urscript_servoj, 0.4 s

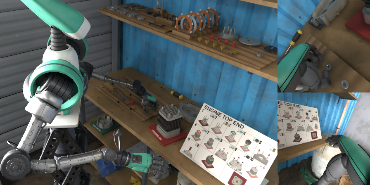R joints -42 36 9 129 -3 -25 67, 383 -293 166, 51 29 -81, 84 -38 39, 96, tips 15 -21 118, 21 115 119, 4 116 120, -12 116 116, -28 111 97. L joints 8 36 -23 88 12 -53 42, 484 318 21, -1 2 -100, -97 -26 1, 16, tips 18 -25 106, 17 -69 108, 6 -44 75, -10 -41 66, -21 -39 60. Torso joints 445. Base. Camera 184 -1098 1038, 13 84 -52, 99 -12 5
servoj([-0.7252, 0.6237, 0.1559, 2.2542, -0.0462, -0.4417, 1.1754]) # right
rq_move(0) # right
set_thumb([0.015, -0.021, 0.118]) # right
set_index([0.021, 0.115, 0.119]) # right
set_middle([0.004, 0.116, 0.120]) # right
set_ring([-0.012, 0.116, 0.116]) # right
set_little([-0.028, 0.111, 0.097]) # right
servoj([0.1352, 0.6364, -0.4096, 1.5440, 0.2112, -0.9301, 0.7357]) # left
rq_move(213) # left
set_thumb([0.018, -0.025, 0.106]) # left
set_index([0.017, -0.069, 0.108]) # left
set_middle([0.006, -0.044, 0.075]) # left
set_ring([-0.010, -0.041, 0.066]) # left
set_little([-0.021, -0.039, 0.060]) # left
set_torso([0.445])
set_base([0.000, 0.000, 0.0000])

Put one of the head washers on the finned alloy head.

rq_move(1) # right
set_ring([-0.012, 0.115, 0.117]) # right
set_little([-0.028, 0.113, 0.096]) # right
servoj([0.1435, 0.6043, -0.4248, 1.4899, 0.1808, -0.8940, 0.7416]) # left
